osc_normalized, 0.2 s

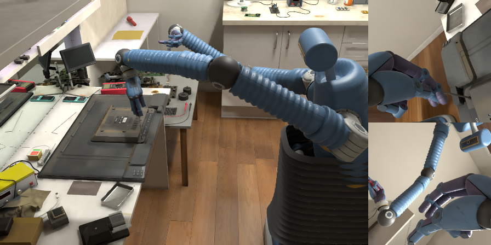R 849 -432 302, 52 84 14, -85 53 0, 34, tips 15 17 144, 24 66 142, 7 66 142, -8 32 70. L 892 80 169, -17 -5 -98, 34 -94 -1, 0, tips 16 -48 143, 24 -38 141, 6 -46 142, -9 -36 58. Camera 533 1428 952, 10 -85 -52, -99 -10 -3

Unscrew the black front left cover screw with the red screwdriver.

[0.003, 0.000, -0.002, 0.000, 0.000, 0.000, 0.41, 0.000, 0.000, 0.000, 0.000, 0.000, 0.000, 0.000, 0.000, 0.000, 0.000, 0.000, 0.000, -0.002, 0.000, 0.042, 0.000, 0.000, 0.000, 1.00, 0.000, 0.000, 0.000, 0.000, 0.000, 0.000, 0.000, 0.000, 0.000, 0.000, 0.000, 0.000]
